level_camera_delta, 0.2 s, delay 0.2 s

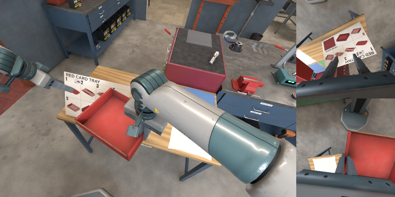R 23 486 214, 0 100 0, -85 0 52, 9. L -349 499 448, 26 87 43, -85 -1 53, 60. Base. Camera 1650, 6 78 62, 100 -8 0

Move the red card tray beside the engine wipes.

R501500500500500500498 L501500500 B539378542
